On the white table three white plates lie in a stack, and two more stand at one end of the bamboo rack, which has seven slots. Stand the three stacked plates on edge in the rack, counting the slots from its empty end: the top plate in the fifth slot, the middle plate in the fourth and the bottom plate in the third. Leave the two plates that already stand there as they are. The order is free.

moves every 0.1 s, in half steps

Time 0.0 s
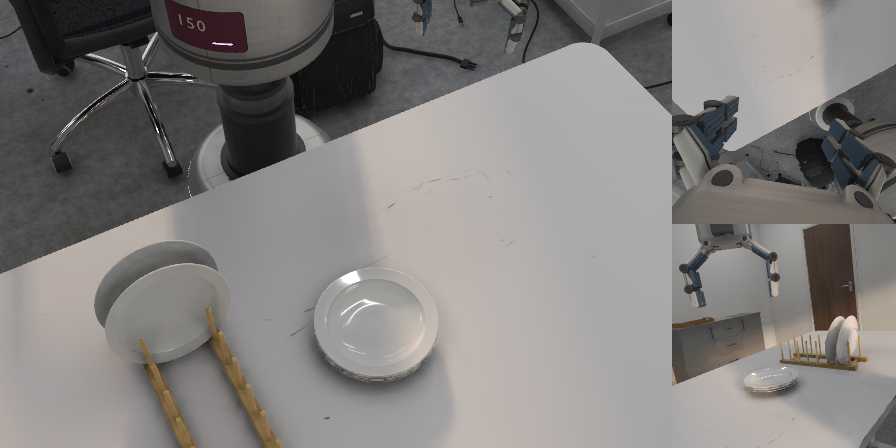C554 R543727502500600500405500531120e490615544

hold
R500506500
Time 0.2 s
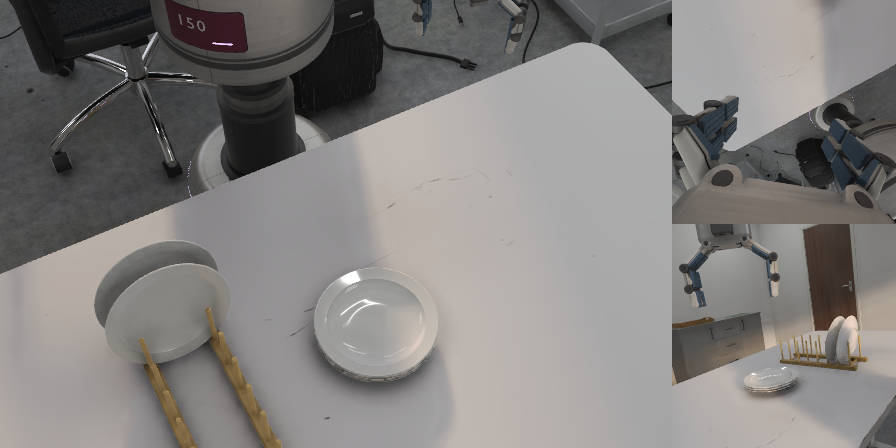C554 R543727502500600500405500531120e490615544

R500518500e500518500
R500534500e500536500
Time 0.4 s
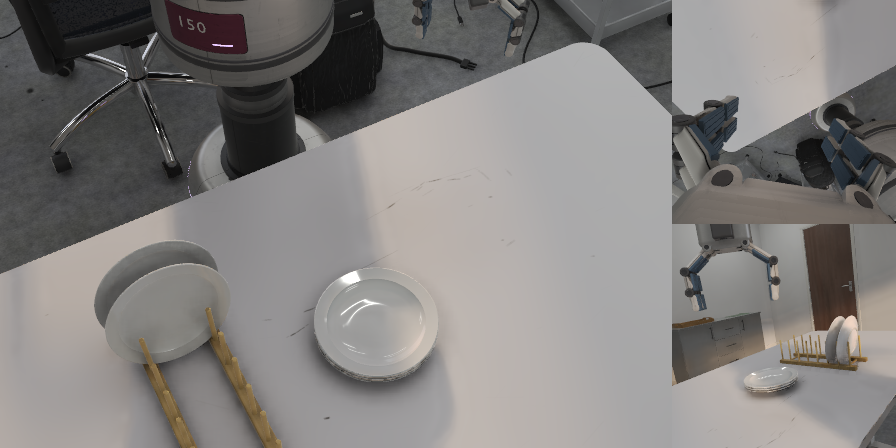C554 R543730502500600500405500531120e490617543

R500548500e500548500
R500556500e504550498
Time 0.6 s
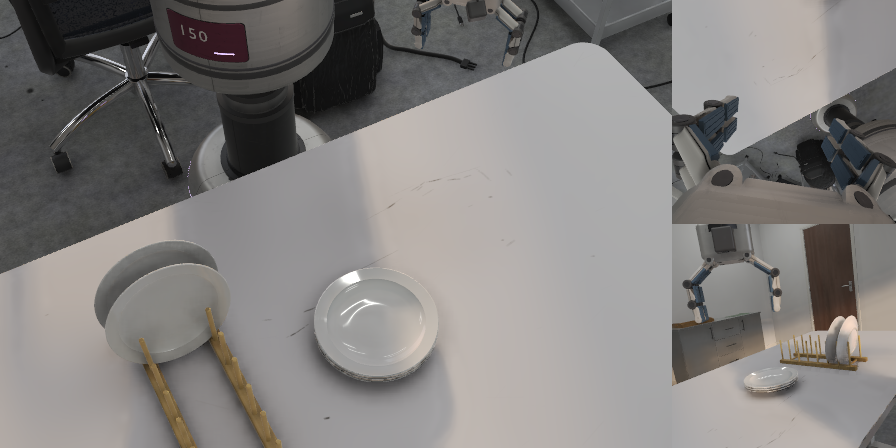C554 R543735502500600500405500531120e490621543

R500552500e504548498
R500546500e500544500
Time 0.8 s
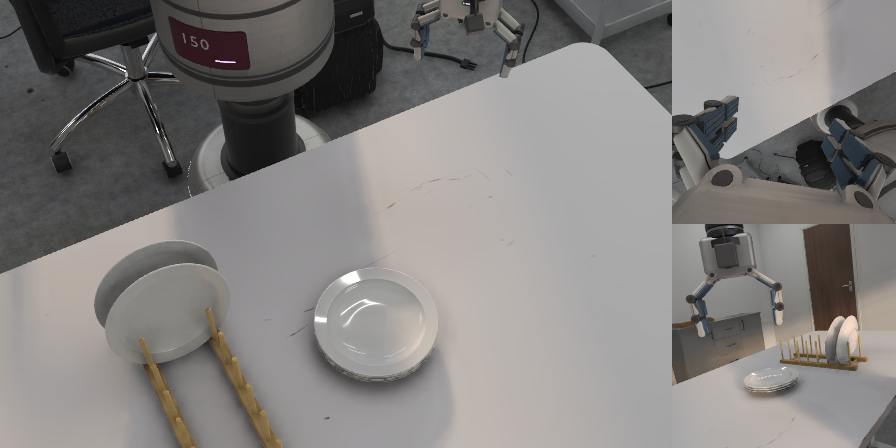C554 R543740502500600500405500531120e490627543

R500540500e499542502
R500538500e499542502
